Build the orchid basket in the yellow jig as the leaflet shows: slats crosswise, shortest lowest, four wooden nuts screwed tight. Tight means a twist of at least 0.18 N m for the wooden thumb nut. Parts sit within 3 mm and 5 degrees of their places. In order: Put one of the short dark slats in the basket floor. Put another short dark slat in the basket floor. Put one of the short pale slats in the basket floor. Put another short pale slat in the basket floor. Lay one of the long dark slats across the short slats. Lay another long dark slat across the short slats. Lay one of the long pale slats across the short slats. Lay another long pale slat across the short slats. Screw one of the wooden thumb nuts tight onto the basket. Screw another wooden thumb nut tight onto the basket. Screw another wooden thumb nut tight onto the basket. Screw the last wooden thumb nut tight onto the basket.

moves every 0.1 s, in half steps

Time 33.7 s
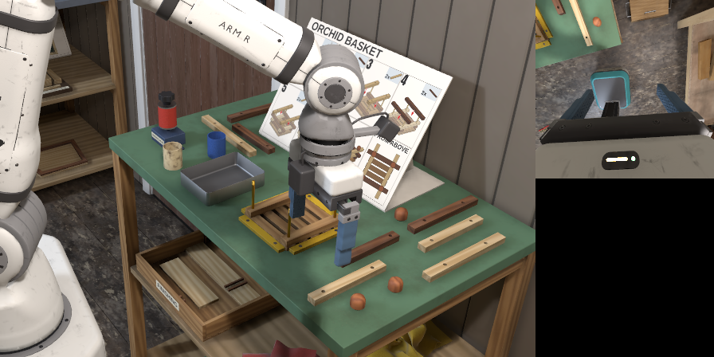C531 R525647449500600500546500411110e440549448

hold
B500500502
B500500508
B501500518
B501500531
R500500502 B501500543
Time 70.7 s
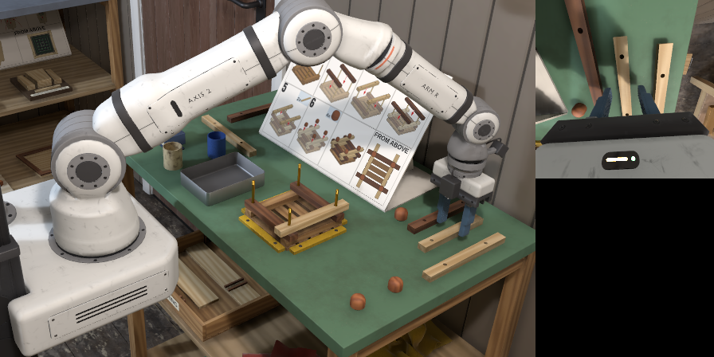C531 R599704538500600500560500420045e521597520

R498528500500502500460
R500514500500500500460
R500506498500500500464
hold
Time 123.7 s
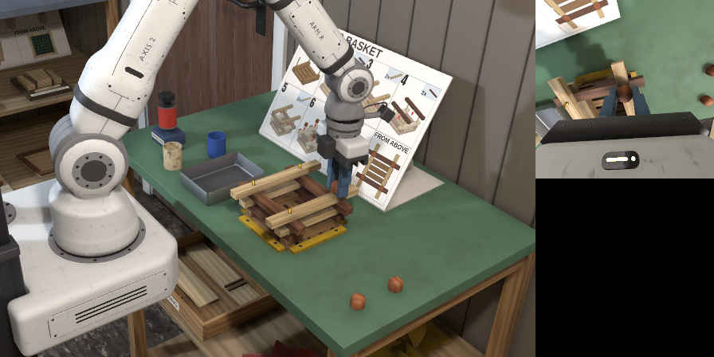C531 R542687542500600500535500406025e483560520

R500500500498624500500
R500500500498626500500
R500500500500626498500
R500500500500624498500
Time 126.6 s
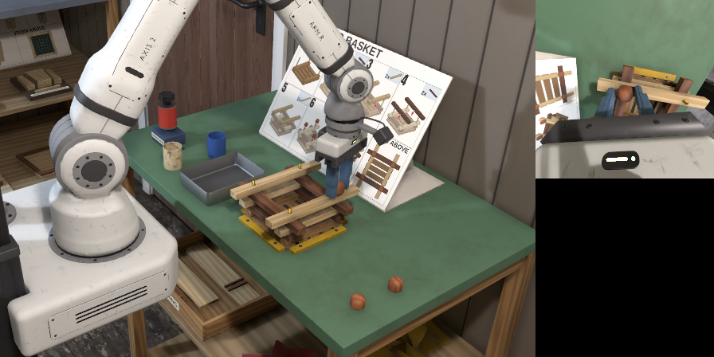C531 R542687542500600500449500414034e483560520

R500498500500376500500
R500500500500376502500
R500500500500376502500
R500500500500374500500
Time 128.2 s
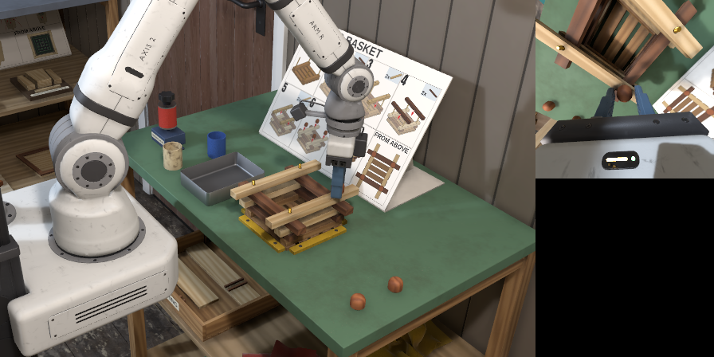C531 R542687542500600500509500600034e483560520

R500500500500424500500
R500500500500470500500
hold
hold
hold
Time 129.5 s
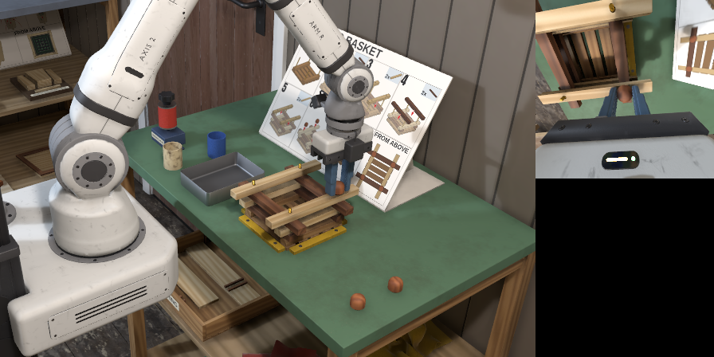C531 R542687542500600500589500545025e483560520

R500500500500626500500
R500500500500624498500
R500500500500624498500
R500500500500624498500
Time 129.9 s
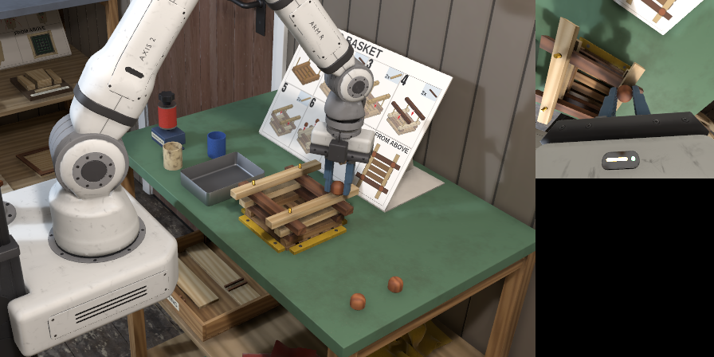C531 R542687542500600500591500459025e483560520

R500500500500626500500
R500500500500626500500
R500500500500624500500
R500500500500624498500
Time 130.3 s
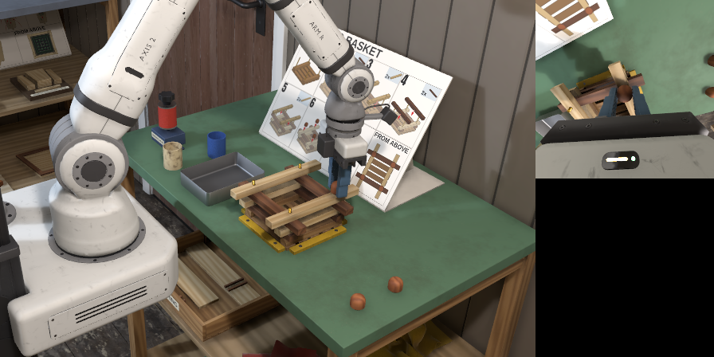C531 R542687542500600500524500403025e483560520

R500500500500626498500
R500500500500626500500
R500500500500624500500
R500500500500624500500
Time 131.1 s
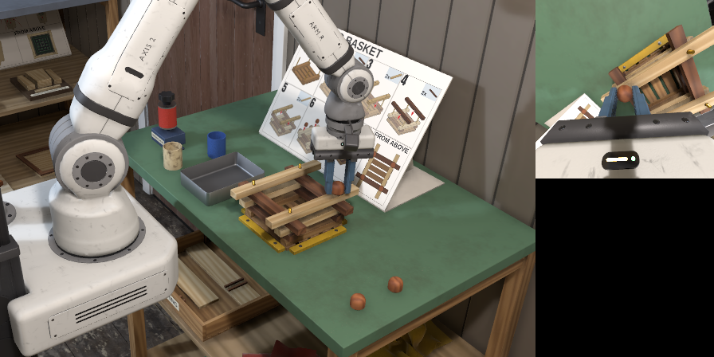C531 R542687542500600500400500499025e483560520

R500500500500624500500
R500500500498626500500
R500500500498618500510
R500500500500574500509
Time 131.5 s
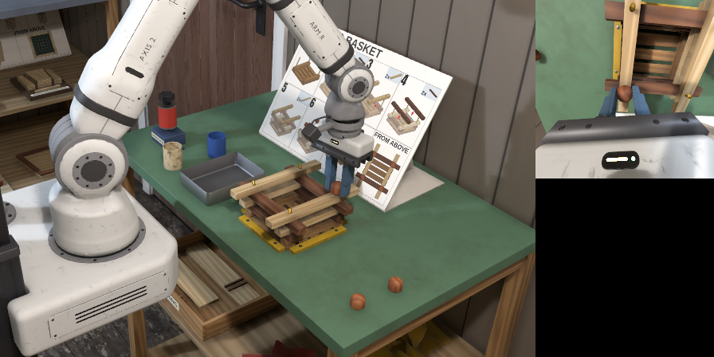C531 R542687542500600500428500569025e483560520

R500500500500528498500
hold
R498500500500500500500
R500500500
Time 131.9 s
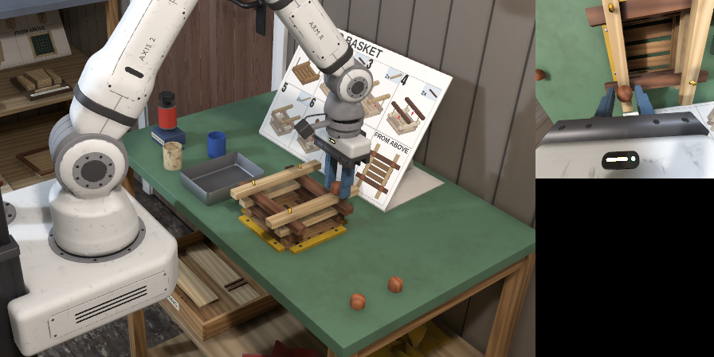C531 R542687542500600500445500584034e483560520

hold
hold
hold
R500500500500450500500
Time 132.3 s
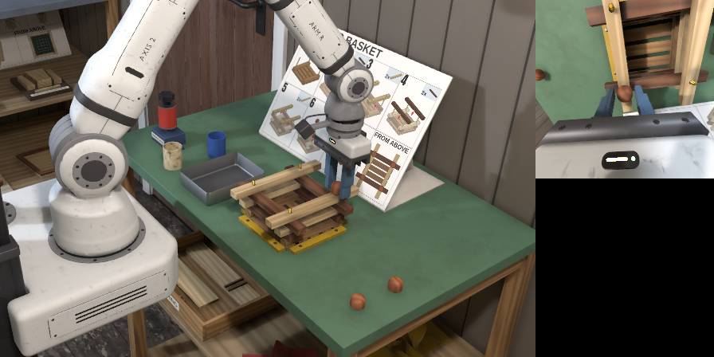C531 R542687542500600500443500582034e483560520

R500500500500400500500
R500500500500378500500
R500500500500376500500
R500498500500374500500
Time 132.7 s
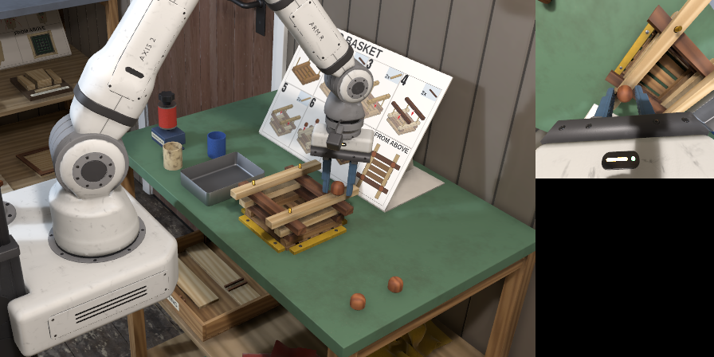C531 R542687542500600500400500509034e483560520

R498498500500374502500
R498500500500376502500
R500500500500376500500
R500500498500376500500
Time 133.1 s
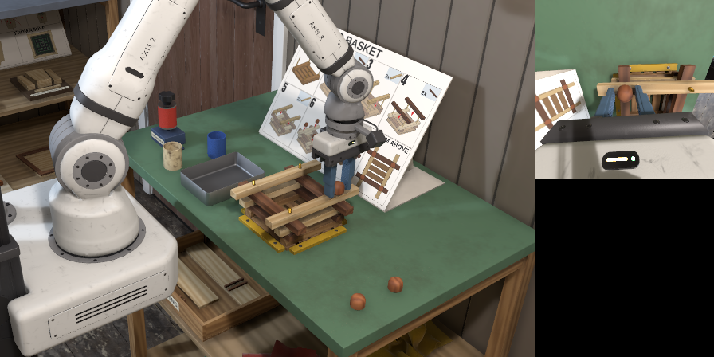C531 R542687542500600500431500428034e483560520

R500500498500376500500
R500500500500376502500
R500500500500374502500
R500498500500374500500
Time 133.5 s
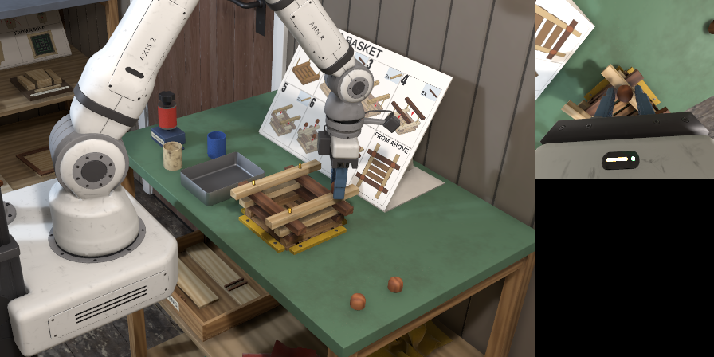C531 R542687542500600500514500401034e483560520

R500500500500376500500
R500500500500376500500
R500500500500376500500
R500498500500376500500
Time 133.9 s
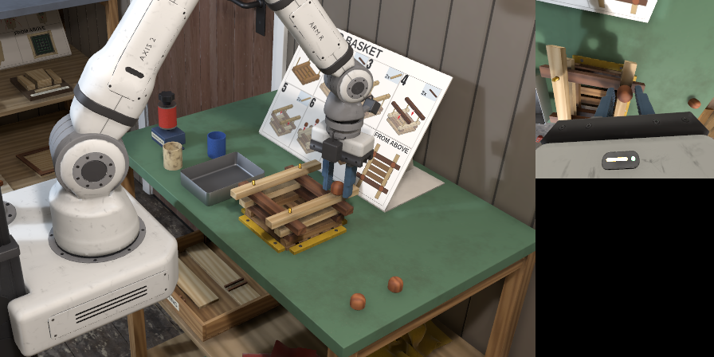C531 R542687542500600500586500449034e483560520

R500498500500374502500
R500500500500374502500
R500500500500376500500
R500500500500376500500
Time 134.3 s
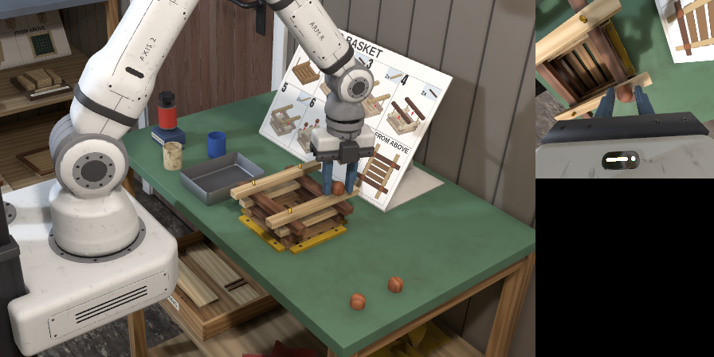C531 R542687542500600500594500535034e483560520

R500500500500376500500
R500500500500374500500
R498500498500374500500
R498498500500376500500
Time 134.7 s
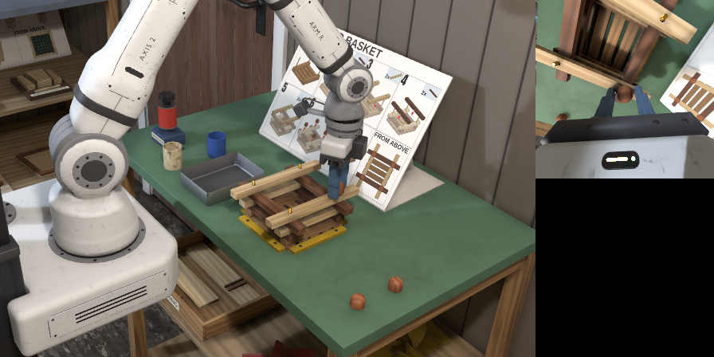C531 R542687542500600500541500591034e483560520

R500500500500384502466
R502500500500426502500
R500500500500470500500
hold
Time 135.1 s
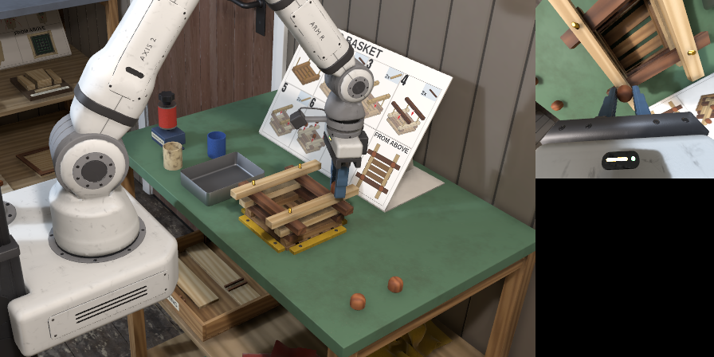C531 R542687542500600500486500599026e483560520

hold
hold
R500500498500510500500
R500500498500550500500
R500500500500596500500
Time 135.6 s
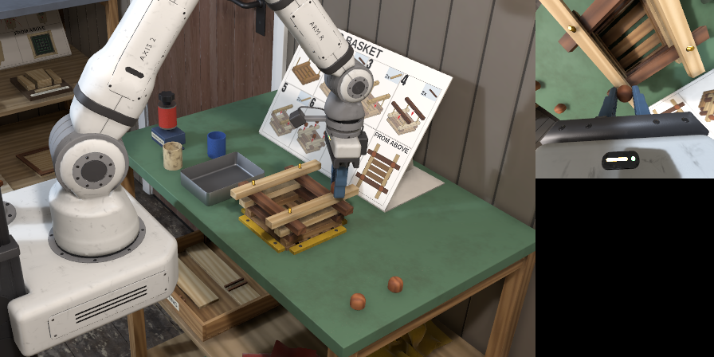C531 R542687542500600500500500600025e483560520

R500500500500620500500
R500500500500624498500
R500500500500624498500
R500500500500624498500
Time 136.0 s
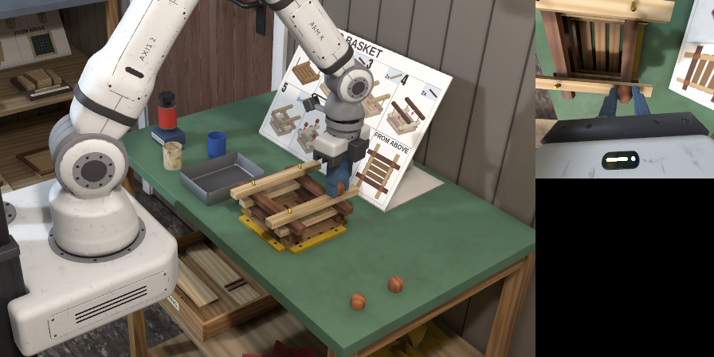C531 R542687542500600500577500564025e483560520

R500500500500626500500
R500500500500626500500
R500500500500624498500
R500500500500624498500
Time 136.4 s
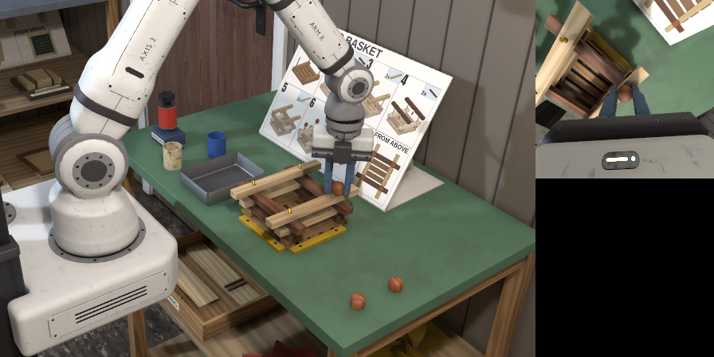C531 R542687542500600500600500491025e483560520

R500500500500626498500
R500500500500626500500
R500500500500624500500
R500500500500624500500
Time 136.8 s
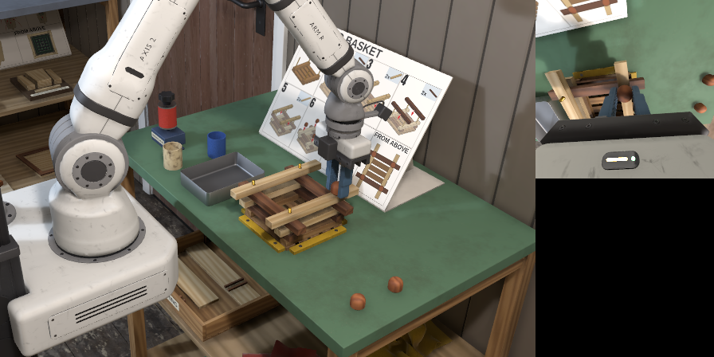C531 R542687542500600500545500411025e483560520

R500500500500626500500
R500500500500626498500
R500500500498624498500
R500500500498624500500
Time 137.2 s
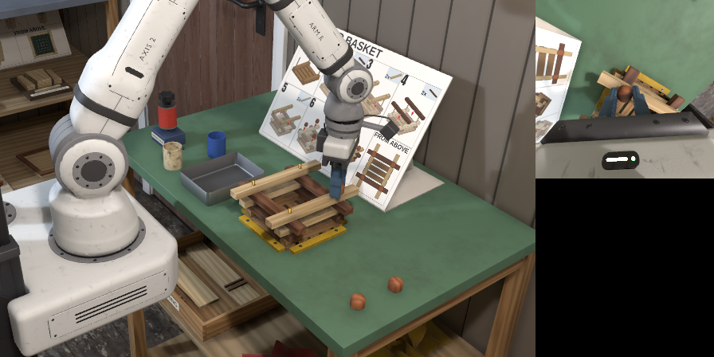C531 R542687542500600500458500409025e483560520

R500500500500624500500
R500500500500626500500
R500500500500626500500
R500500500500624500500
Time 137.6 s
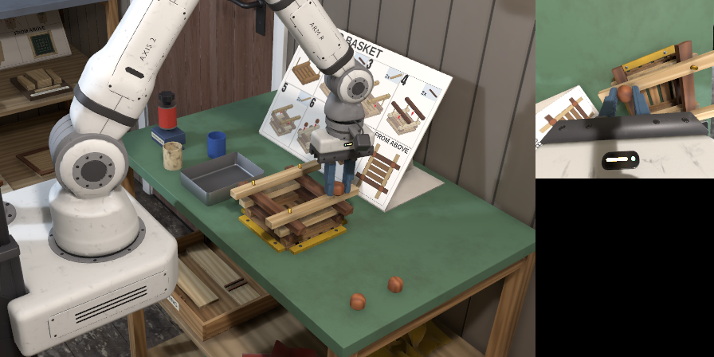C531 R542687542500600500403500476025e483560520

R500500500500624500500
R500500500500626500500
R500500500500626500500
R500500500498616500510
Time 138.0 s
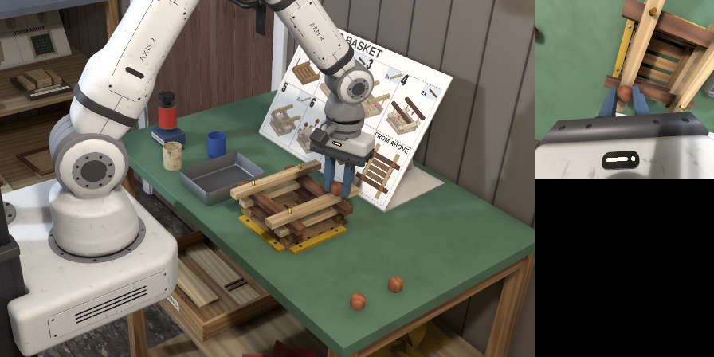C531 R542687542500600500415500552025e483560520

R500500500498574500509
R500500500500530498500
hold
R498500500500500500500
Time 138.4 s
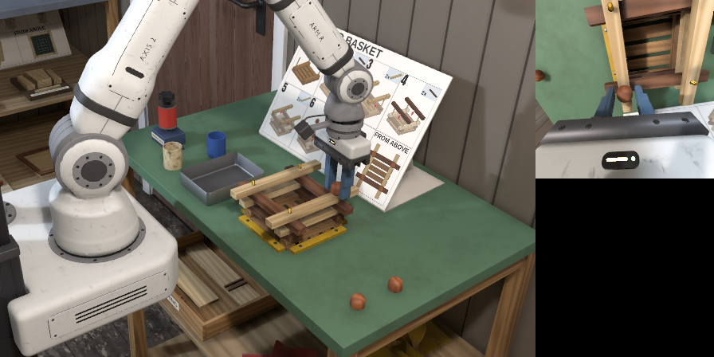C531 R542688542500600500446500584034e483560520

R500500500
hold
hold
hold
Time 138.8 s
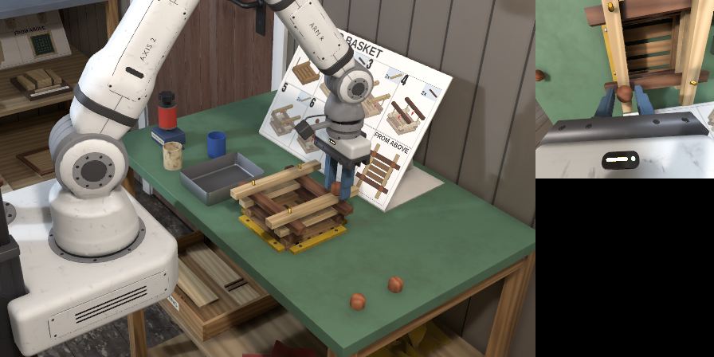C531 R542688542500600500446500584034e483560520

R500498500500452500500
R500498500500404500500
R500498500500382500500
R500500500500382500500
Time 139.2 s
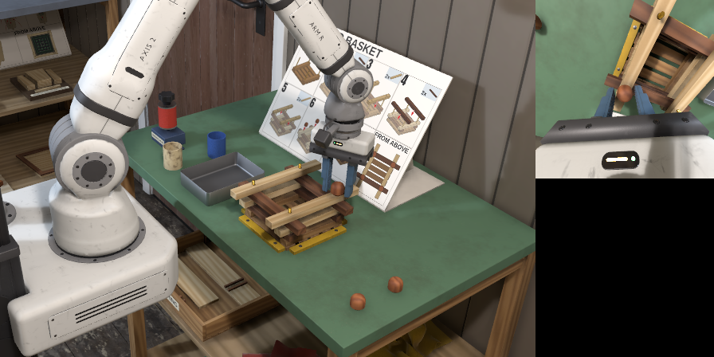C531 R542687542500600500410500544034e483560520

R500500500500382500500
R500500500500382502500
R500500500500382502500
R500500500500382500500
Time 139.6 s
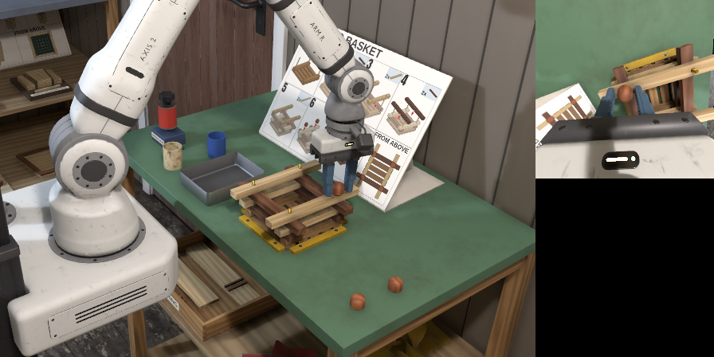C531 R542687542500600500412500452034e483560520

R498500498500382500500
R498498500500382500500
R500498500500382502500
R500498500500380502500
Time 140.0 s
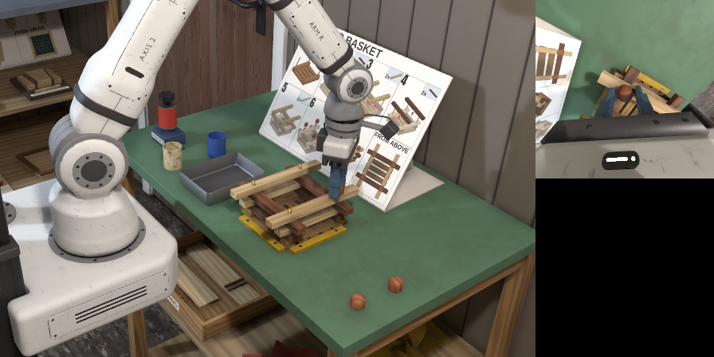C531 R542687542500600500479500402034e483560520

R500500500500380500500
R500500500500382500500
R500500500500382500500
R500500500500382502500
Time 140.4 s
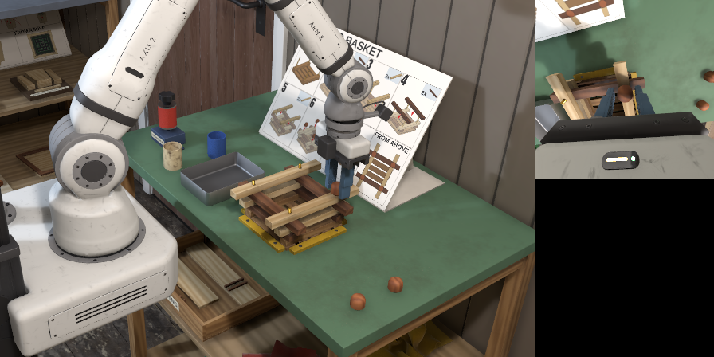C531 R542687542500600500551500414034e483560520

R500500498500382502500
R500498500500390500466
R500498500500428500500
hold
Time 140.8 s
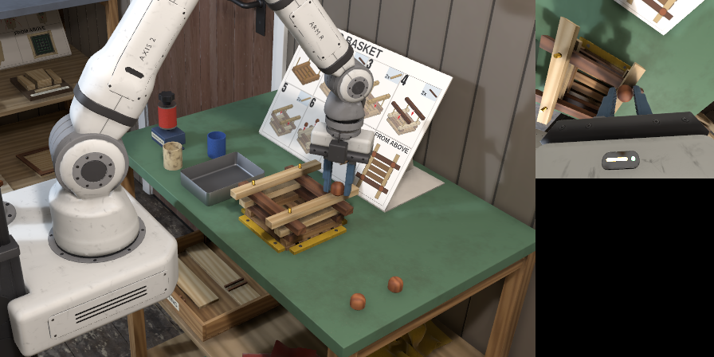C531 R542687542500600500596500471026e483560520

R500500500500496500500
hold
hold
R500500500500508500500
R500500500500546500500
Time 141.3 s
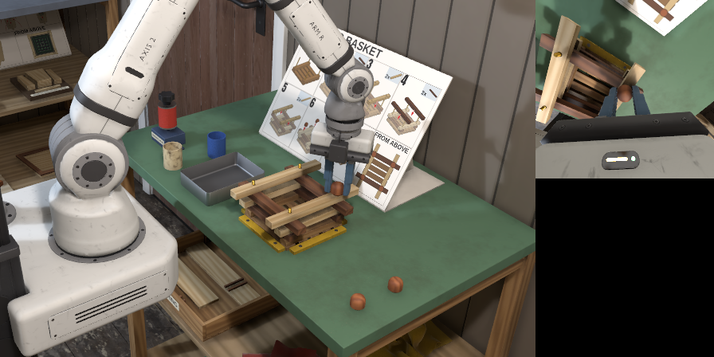C531 R542687542500600500595500470025e483560520

R500500500500586500500
R500500500500606500500
R500502500500610498500
R500502500500612498500
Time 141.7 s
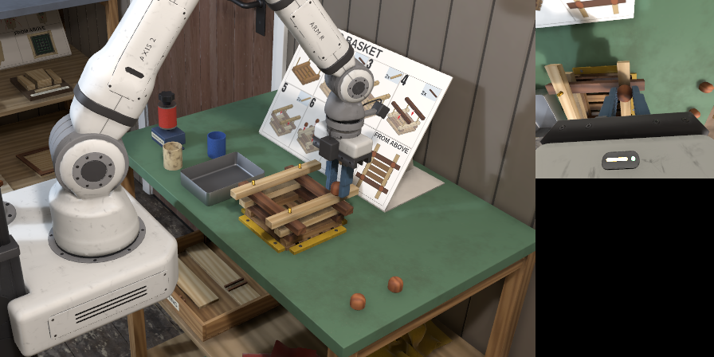C531 R542687542500600500554500416025e483560520

R500502500500612500500
R500502500500612500500
R500502500500612500500
R500502500500612500500
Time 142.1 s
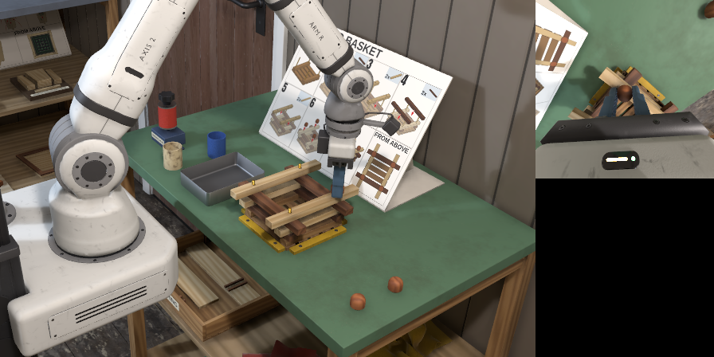C531 R542687542500600500477500403025e483560520

R500502500500612500500
R500502500500612500500
R500502500500612500500
R500502500500604500500
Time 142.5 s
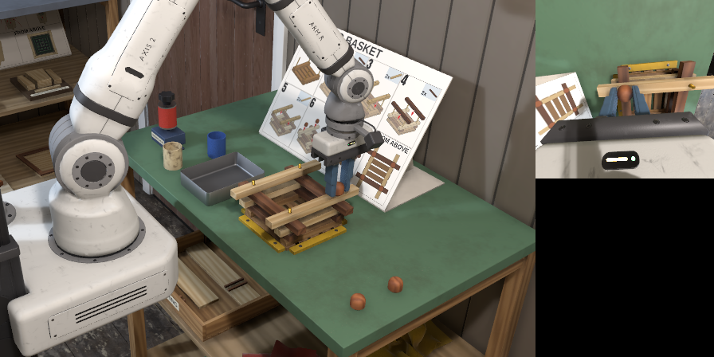C531 R542687542500600500414500449025e483560520

R500502500500594500500
R500502500500580500500
R500502500500568500500
R500500500500554500500
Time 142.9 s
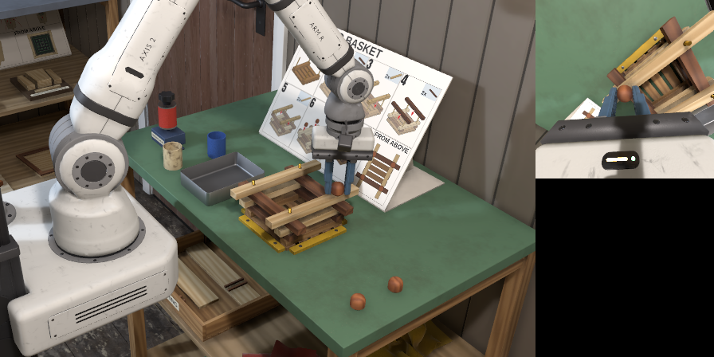C531 R542687542500600500400500505025e483560520

R500500500500540500500
R500500500500522500500
R500500500500510500500
hold
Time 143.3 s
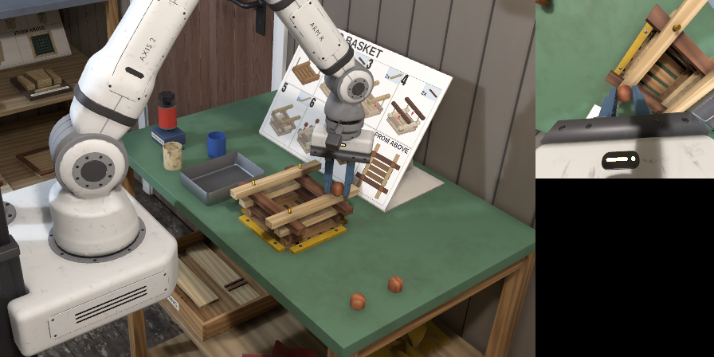C531 R542687542500600500403500523025e483560520

hold
R500500500500502500519
hold
hold
hold
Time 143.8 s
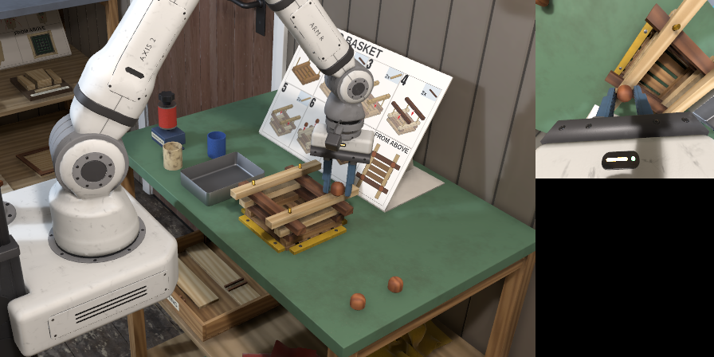C531 R542687542500600500403500523036e483560520

hold
hold
hold
hold
R500482500
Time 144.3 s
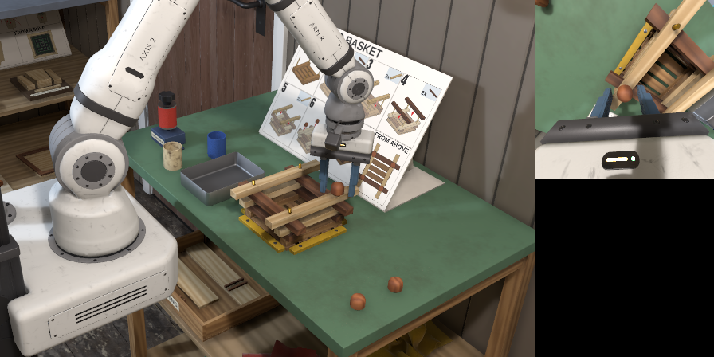C531 R542687542500600500403500524044e483560520

R500466500500498500500
R500462498500490500500
R501468494498478500500
R510468481500458500500
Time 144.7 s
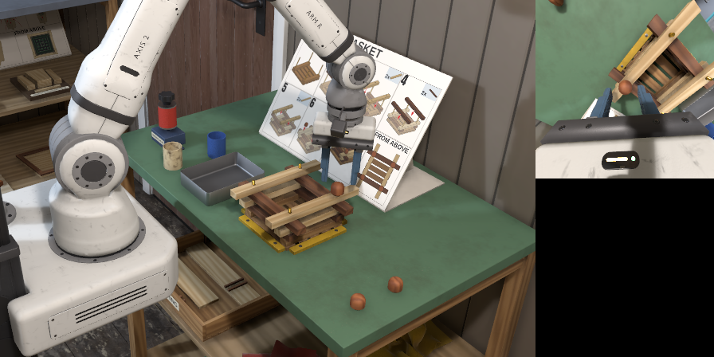C531 R542680542500600500401500513044e479557518

R515468467500440500500
R522472454500428500500
R525480446500424500500
R529490441500422500500
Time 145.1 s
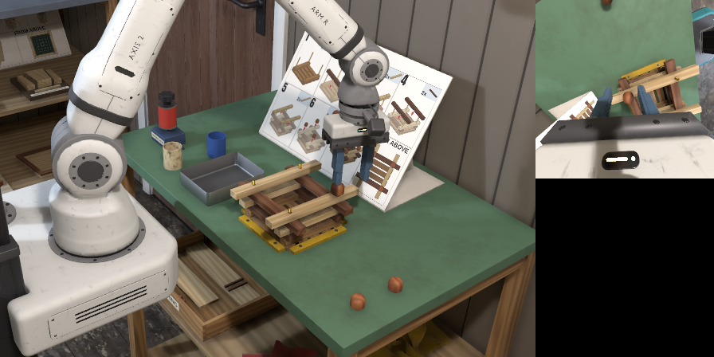C531 R547675532500600500407500462044e478556514

R531494437500422500503
R533500437500420500500
R532506435498420500500
R532510435498422500500
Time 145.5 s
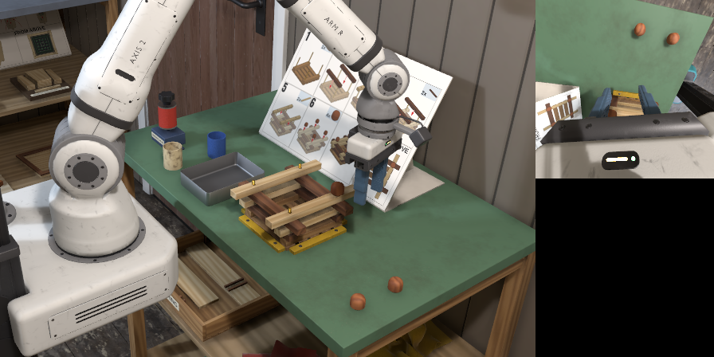C531 R554675518500600500443500418047e481557509

R530516435500422500500
R531522437500420500500
R531528437500420500500
R531536441498420500500
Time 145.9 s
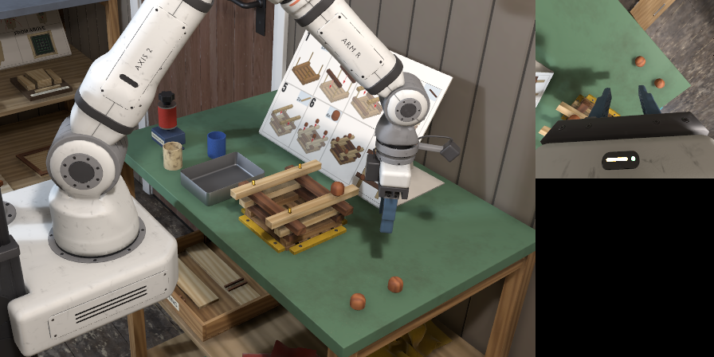C531 R561680505500600501496501400047e488561504

R529546445500422500500
R524556454500428500500
R517562462500436500500
R510556479498452498500
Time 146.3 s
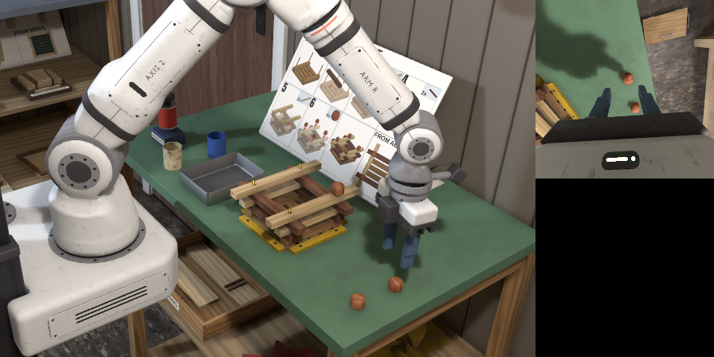C531 R565692496499600500544501410047e497568499

R505542490500470498500
R502522498500486500500
hold
hold
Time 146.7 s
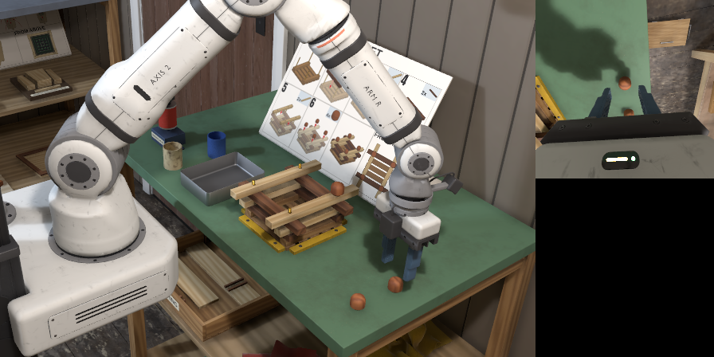C531 R566696496500600500552500415047e501571498

hold
hold
hold
R500520500
R500540500
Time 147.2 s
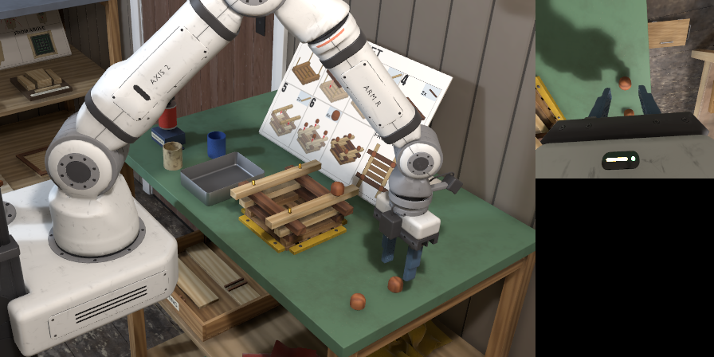C531 R566697496500600500552500415047e502571499

R502548500
R502542500500500500460
R500528500500500498460
R500516500500500498460
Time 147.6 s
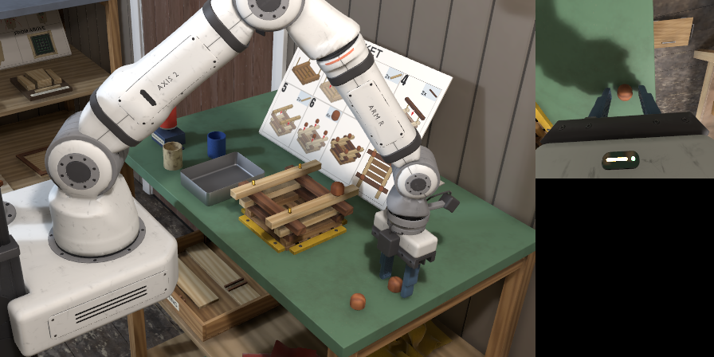C531 R566706496500600500552500415047e506576498

hold
hold
hold
R498500500500500502460
